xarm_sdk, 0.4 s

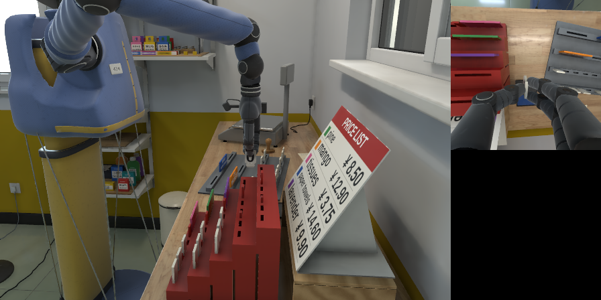R 746 -293 227, 0 7 -100, -10 99 7, 0, tips 0 -11 176, 15 11 178, -15 11 177. Base. Camera 950 -1421 586, -23 92 -30, 97 24 -1
arm.set_servo_cartesian([746.5, -293.3, 226.7, 176.0, 0.1, -174.5])
arm.set_gripper_position(0)
arm.move_thumb(0.0, -11.0, 175.5)
arm.move_index(15.2, 10.8, 178.0)
arm.move_middle(-15.2, 11.3, 177.4)
base.move(0.0, 0.0, 0.0)

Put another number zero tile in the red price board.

arm.set_servo_cartesian([745.1, -361.7, 244.0, 176.2, 0.0, -192.3])
arm.set_gripper_position(2)
arm.move_thumb(0.0, 12.1, 162.1)
arm.move_index(15.2, -9.5, 168.4)
arm.move_middle(-15.2, -7.9, 168.3)
